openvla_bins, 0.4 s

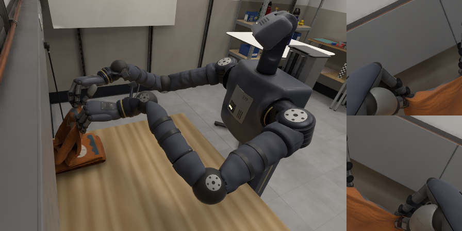R -354 -40 794, -40 92 -2, -63 -29 -72, 0, tips 15 38 126, 22 51 126, 5 53 127, -12 47 122, -27 49 109. L -295 27 705, -69 59 42, 68 34 65, 0, tips 11 -49 123, 23 -56 127, 2 -50 126, -12 -47 122, -28 -49 109. Base. Camera 637, 11 -83 -55

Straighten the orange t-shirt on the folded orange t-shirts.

127 104 109 138 139 112 0 128 128 128 128 128 128 128 128 128 128 128 128 128 128 128 128 104 109 138 140 112 0 128 128 128 128 128 128 128 128 128 128 128 128 128 128 128 128 128 128
